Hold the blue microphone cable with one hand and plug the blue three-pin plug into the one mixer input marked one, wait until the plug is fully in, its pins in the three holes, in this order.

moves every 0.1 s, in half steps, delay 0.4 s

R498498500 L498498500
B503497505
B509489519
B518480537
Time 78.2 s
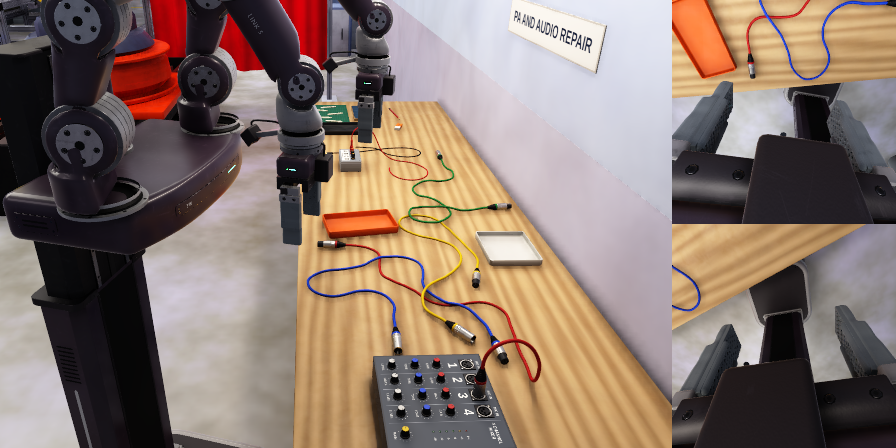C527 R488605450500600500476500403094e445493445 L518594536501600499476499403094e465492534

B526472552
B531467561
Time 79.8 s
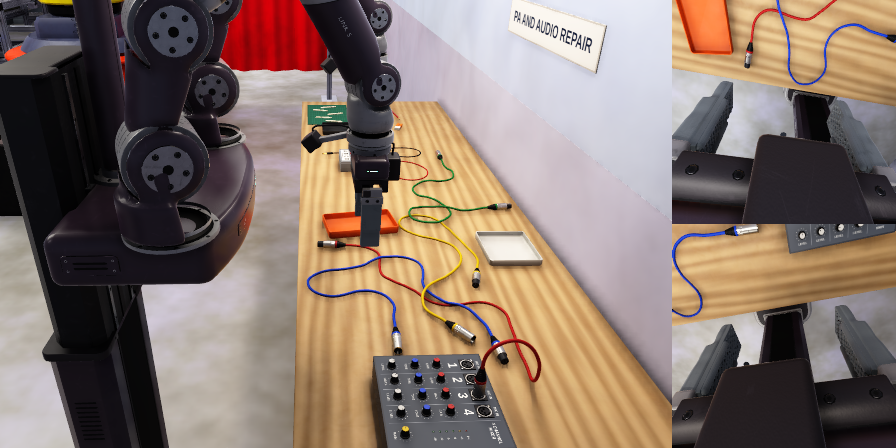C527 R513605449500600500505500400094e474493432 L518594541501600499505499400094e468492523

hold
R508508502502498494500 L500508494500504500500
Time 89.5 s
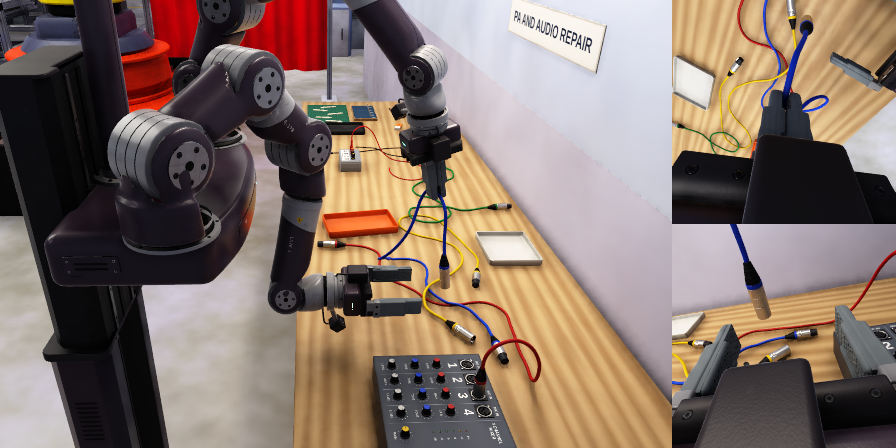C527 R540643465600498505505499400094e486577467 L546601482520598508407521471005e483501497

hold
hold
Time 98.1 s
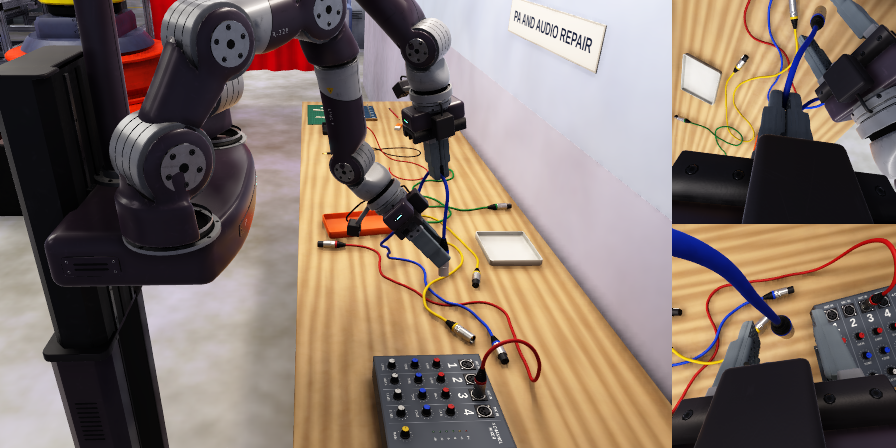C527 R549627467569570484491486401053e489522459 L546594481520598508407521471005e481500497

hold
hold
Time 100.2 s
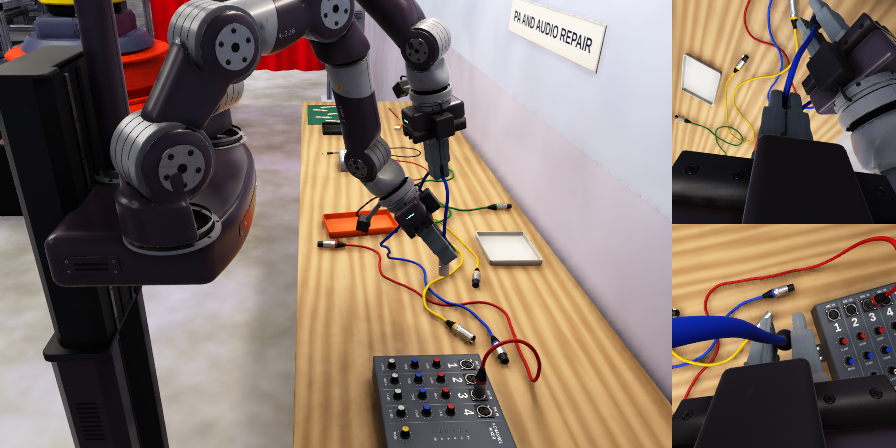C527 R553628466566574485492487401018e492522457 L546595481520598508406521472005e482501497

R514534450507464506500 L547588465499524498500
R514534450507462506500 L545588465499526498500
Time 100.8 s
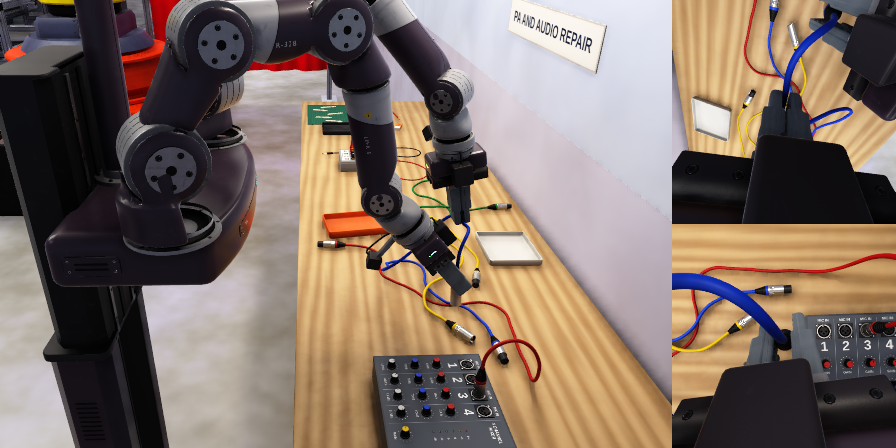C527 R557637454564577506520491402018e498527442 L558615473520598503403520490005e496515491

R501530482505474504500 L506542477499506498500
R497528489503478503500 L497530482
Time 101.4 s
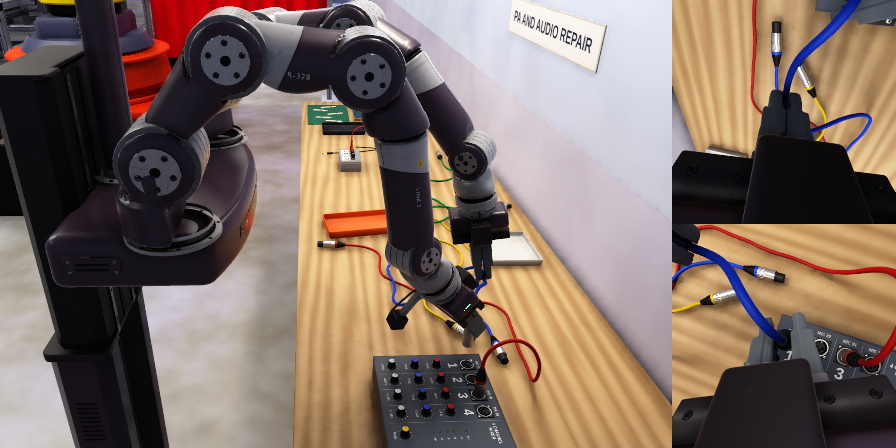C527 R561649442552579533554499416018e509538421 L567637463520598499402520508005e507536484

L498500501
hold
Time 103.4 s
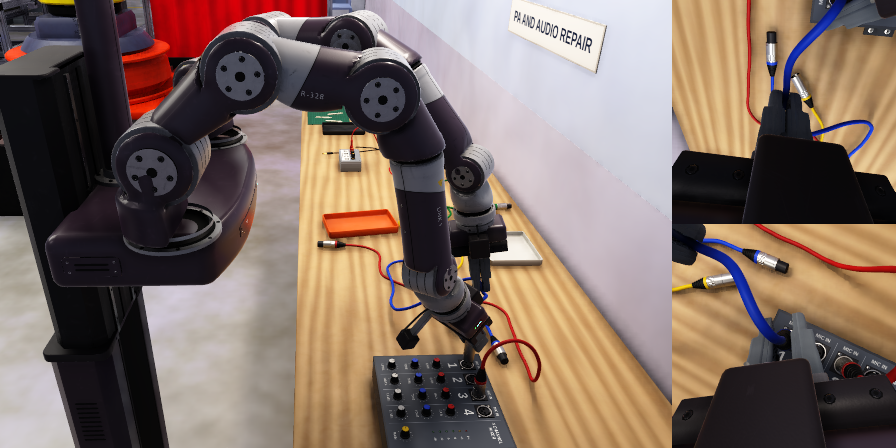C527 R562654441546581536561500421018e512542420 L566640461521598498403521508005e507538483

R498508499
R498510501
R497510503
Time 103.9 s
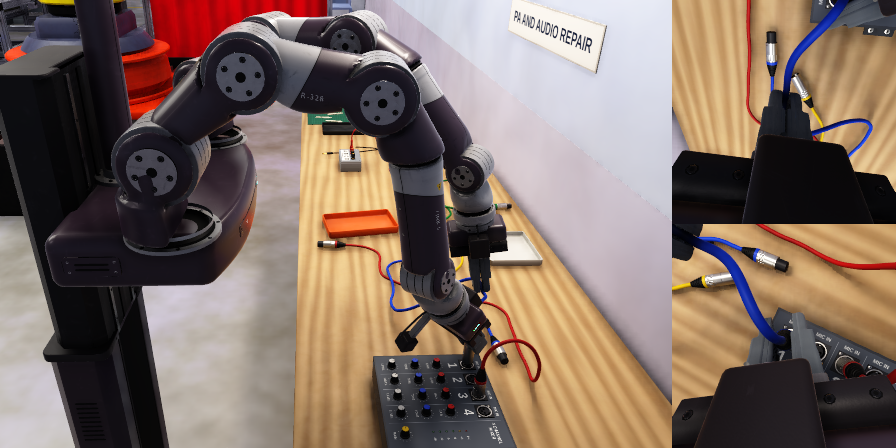C527 R561656441547581536561500421018e512543420 L566640461521598498403521508005e507538483

R498506501
hold
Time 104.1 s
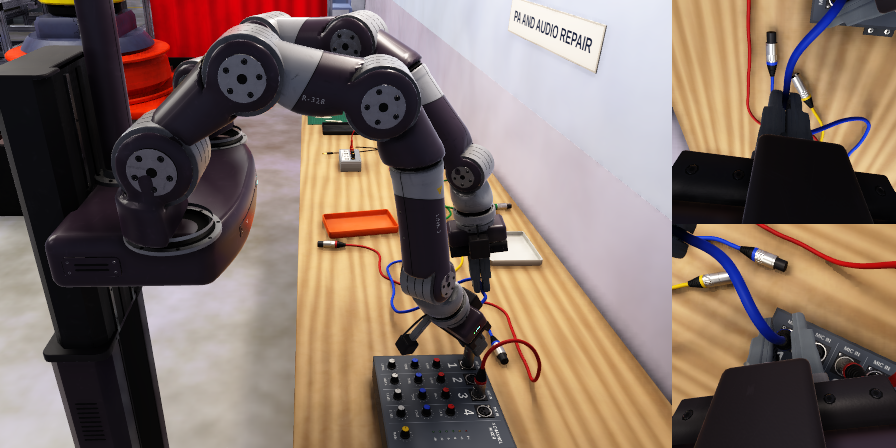C527 R561657441547581536561500421018e513545420 L566640461521598498403521508005e507538483

hold
L499500502500502500500
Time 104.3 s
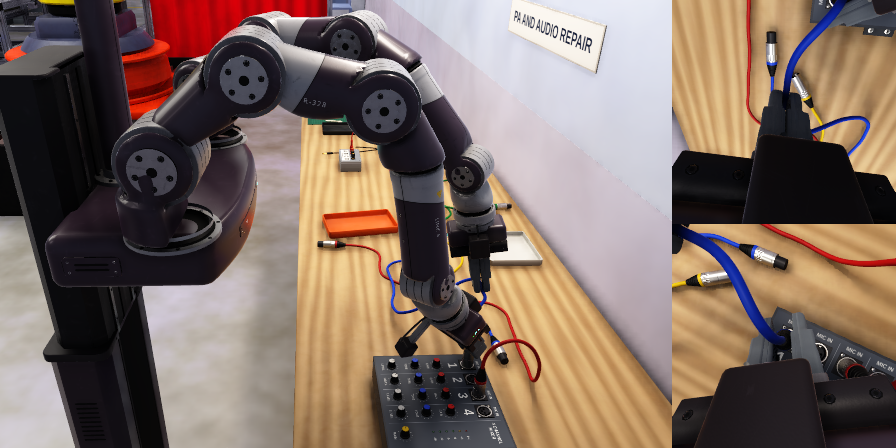C527 R561658441547581536561500421018e513545420 L566640461521598498403521508005e507538483

hold
hold
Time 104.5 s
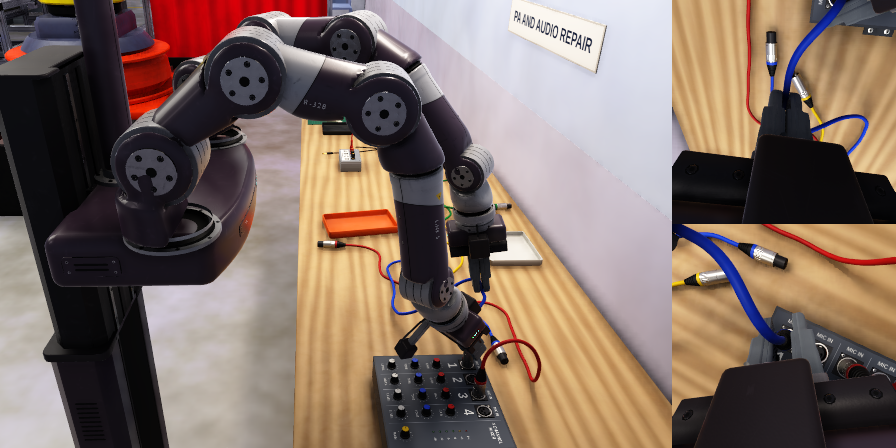C527 R561659441547580536561500421018e513546420 L566640461521598498403521508005e507538483

hold
R498506501
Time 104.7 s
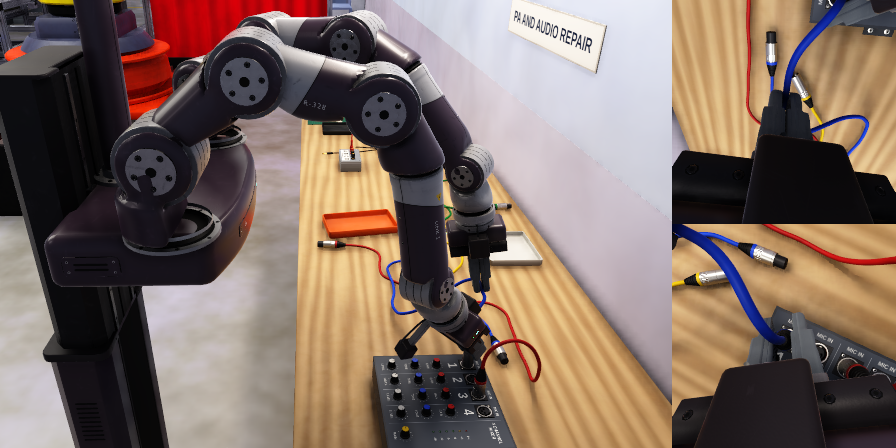C527 R561659441547581536561500421018e513546420 L566640461521598498403521508005e507538483

R498514501
R498518501
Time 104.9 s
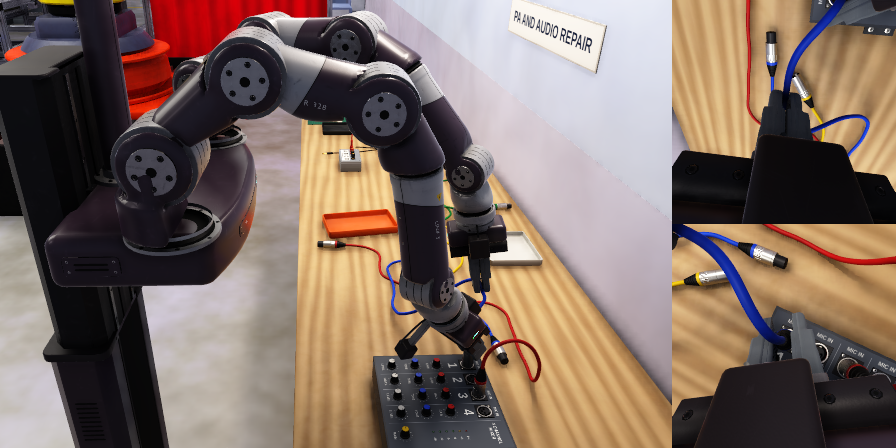C527 R561659441547581536561500421018e513546420 L566641461521598498403521509005e507538484

R498518501
R498520501
hold
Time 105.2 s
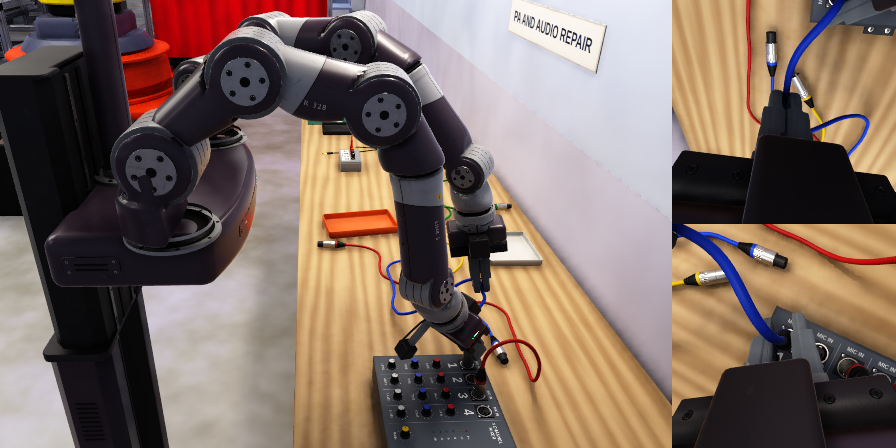C527 R561659441547580536561500421018e513547420 L566640461521598498403521509005e507538484

R498512501
R498508501
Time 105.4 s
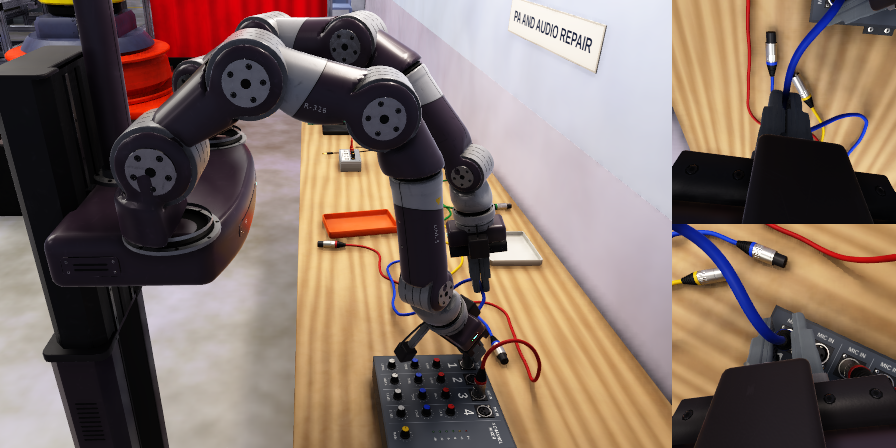C527 R561660441548580536561500420017e513548420 L566640461521598498403521509005e507538484

R498500501
R498494501
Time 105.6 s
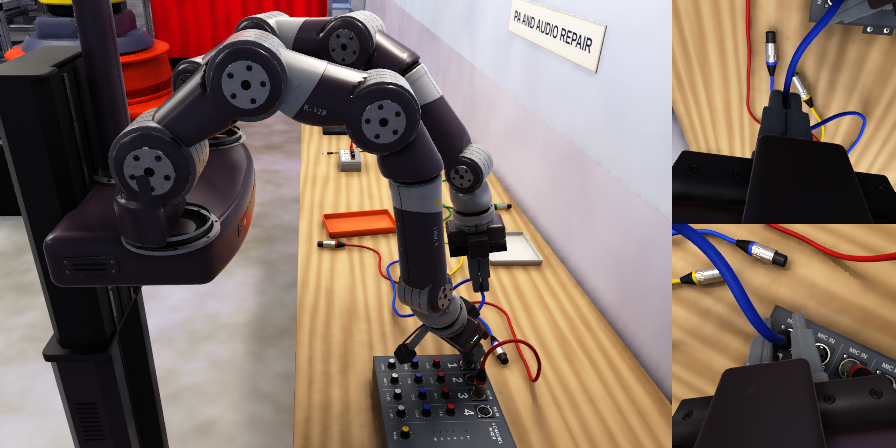C527 R561661441548580536561500420018e514549420 L566640461521598498403521509005e507539484

R498492501
hold
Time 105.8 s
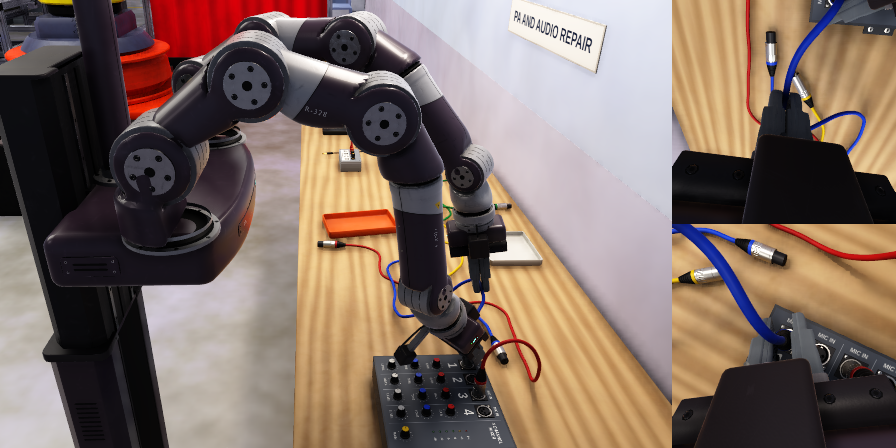C527 R561661441547580536561500421018e514549420 L566641461521598498403521509005e507539484

hold
hold
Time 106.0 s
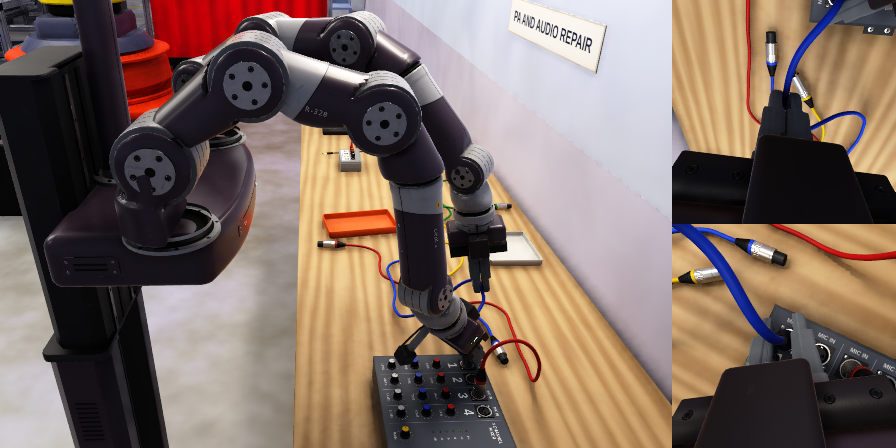C527 R561661441547580536561500420018e514549420 L566641461521598498403521509005e507539484

hold
R498494501500500500520
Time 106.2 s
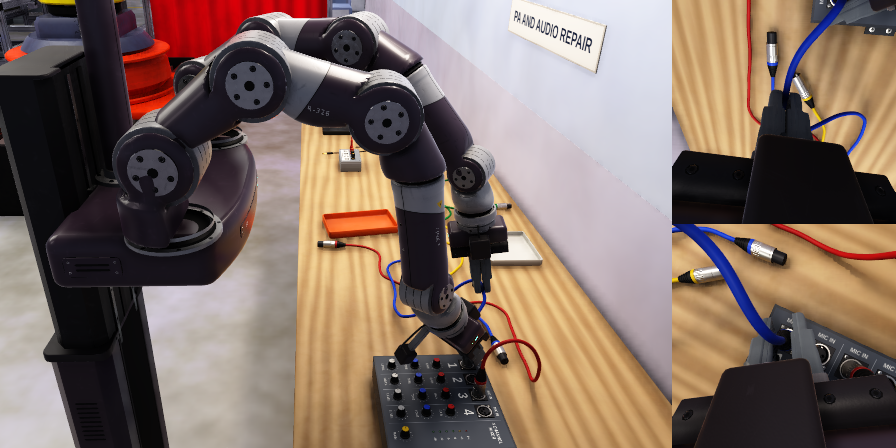C527 R561661441547581536561500420018e513548420 L567641461521598498403521509005e507538484

R497496503 L498498501500500500525
hold
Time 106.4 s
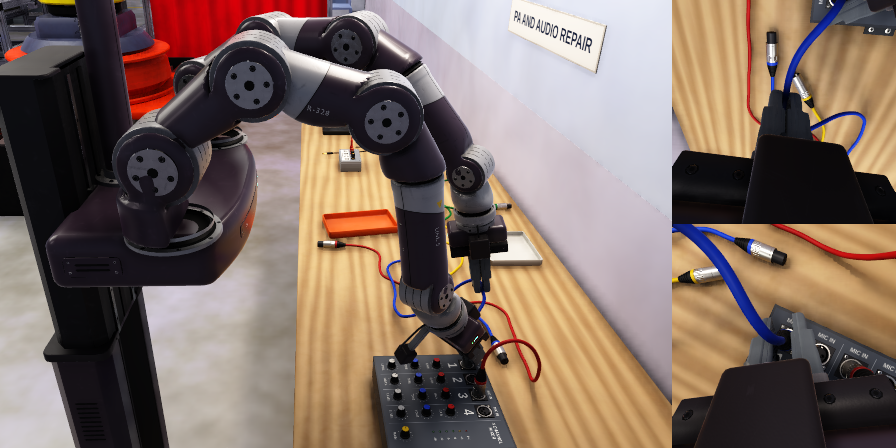C527 R561661441547581536561500420017e513548420 L567641461521598498403521509005e507538483

hold
hold
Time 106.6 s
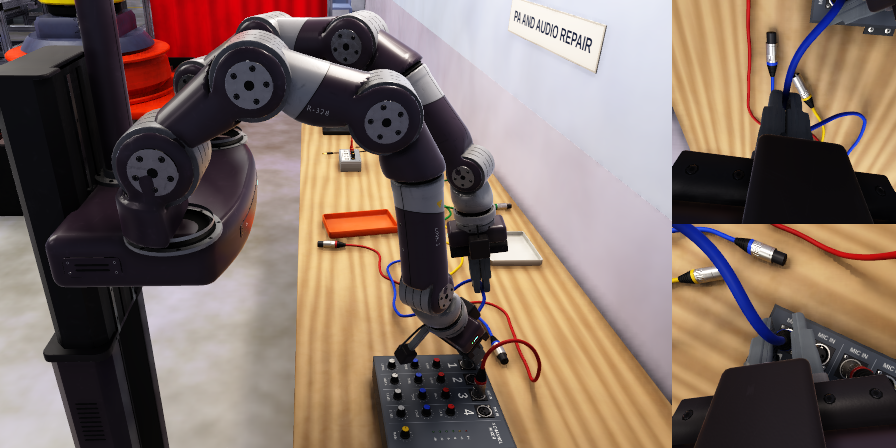C527 R561661441547581536561500420019e513548420 L567641461521598498403521509005e507538484

R498498501
R494492498
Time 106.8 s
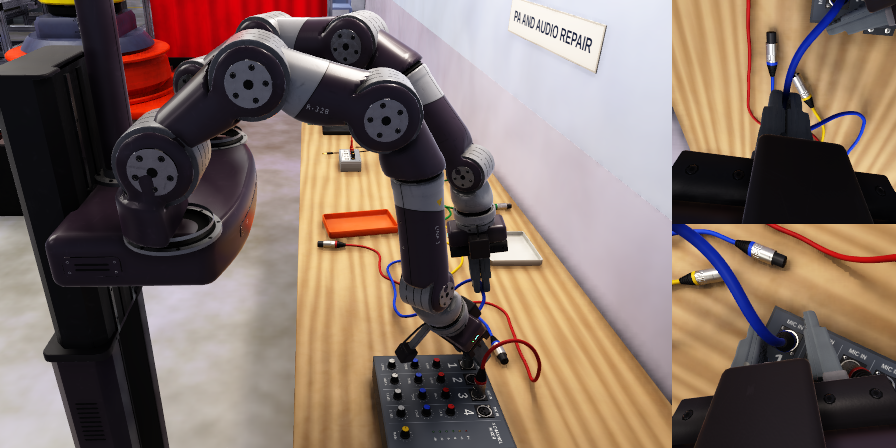C527 R561661442547581536561500420037e513548420 L566640461521598498403521509027e507538483

R489486495 L498496501
R484474491 L498490501
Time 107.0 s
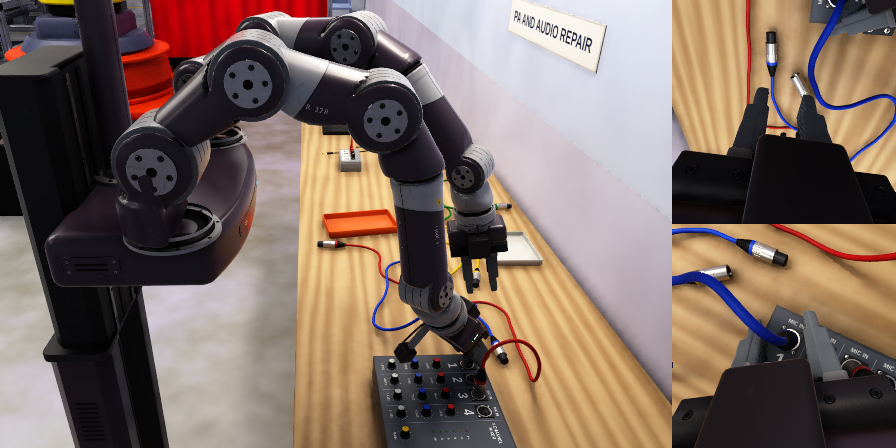C527 R561661442547581536561500420037e513548420 L566640461521598498403521509030e507538483

R477464485500500500507 L498482501
R472452480 L496470505
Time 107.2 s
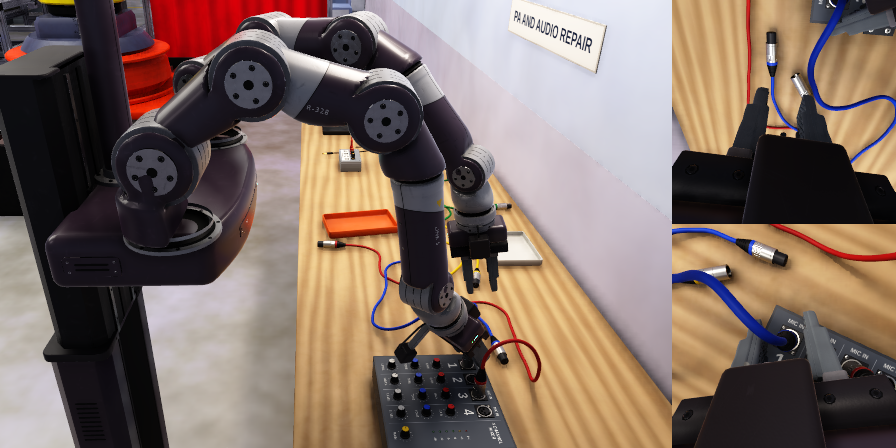C527 R561661442547581536561500420037e513547420 L567641461520598498403521509030e507538483

R467444478500500500516 L497456510501500498512
R465442478 L496446522
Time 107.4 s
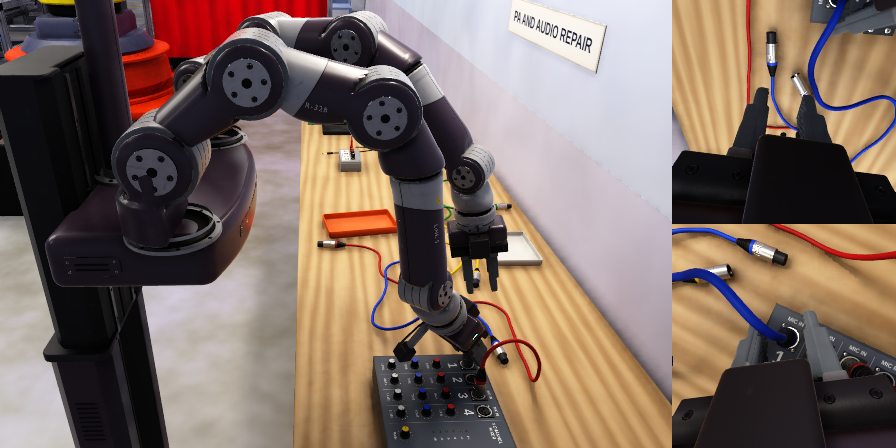C527 R560659441547581536561500420037e512545419 L567640461520598498403521509030e507538484

R467444476500500500505 L497442534500500500512
R476456483 L496446545
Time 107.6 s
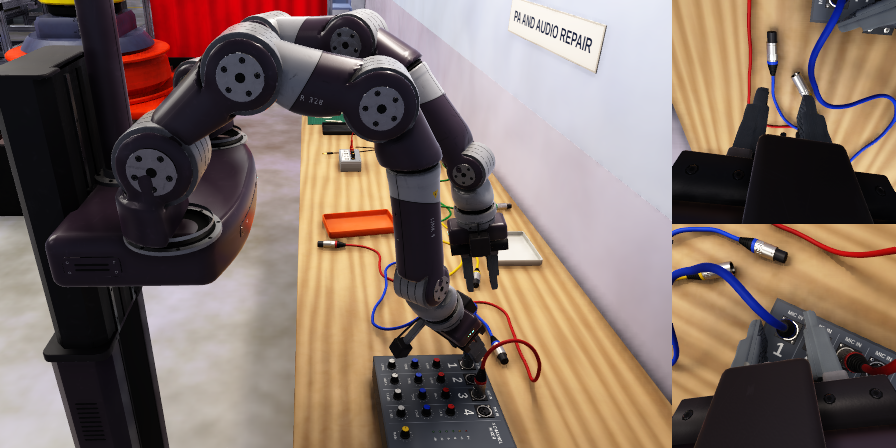C527 R558655439547581536561500420045e510540418 L566638461520598498403520509030e506536484

R484472489 L495452548499498502505
R490486497 L495464540
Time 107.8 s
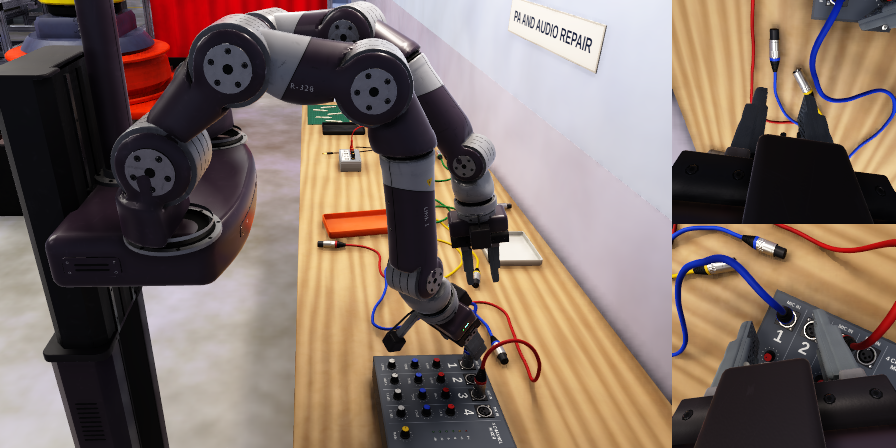C527 R555650437547581536561500420055e509537417 L566635462521598498403521509043e505534484

L497476526500500500500
L498488514
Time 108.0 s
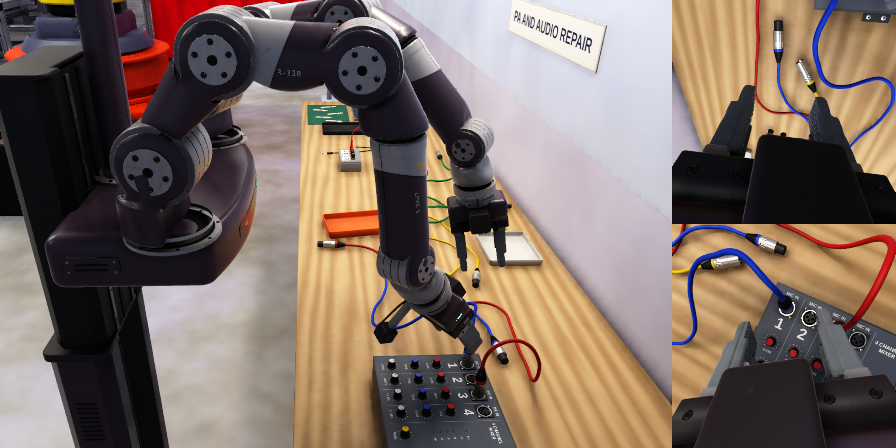C527 R552644434547581536560500420060e506531415 L566629465521598498403521509055e504529487

hold
hold
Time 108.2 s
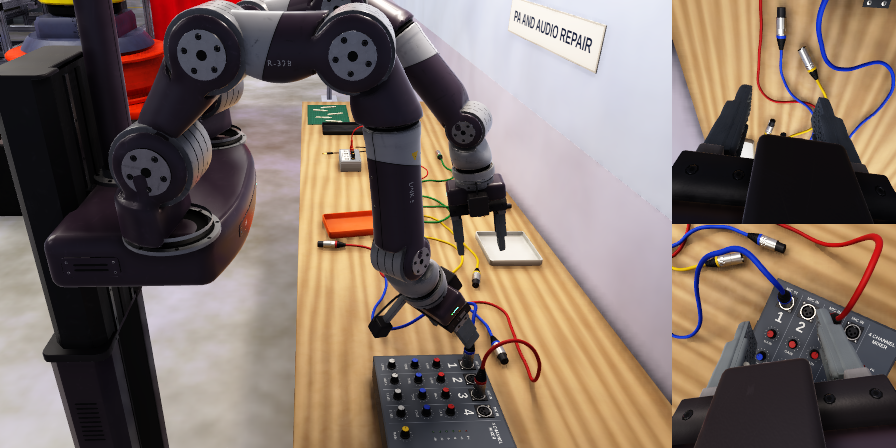C527 R550641433547581536561500420060e504527414 L566622471521598498403521508060e502523491

hold
hold
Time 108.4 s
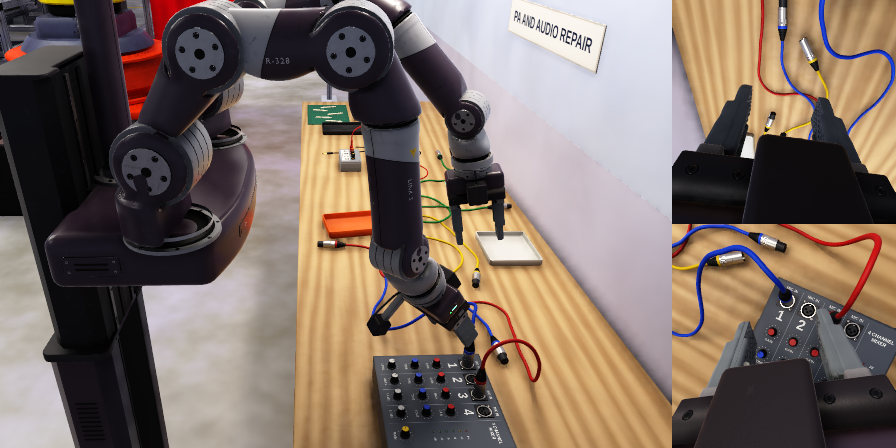C527 R550641433547581536561500420060e504527414 L566621473521598498403521508060e502522492

hold
hold
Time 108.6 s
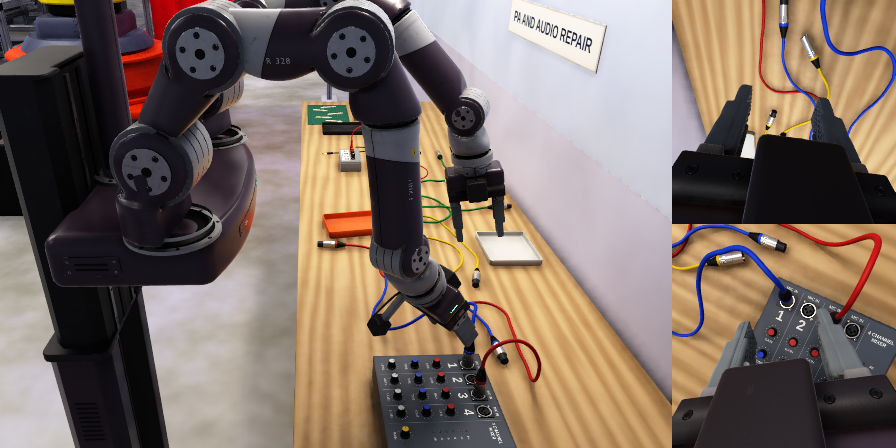C527 R550641433547581536561500420060e504527414 L566620474521598498403521508060e502522492

hold
hold
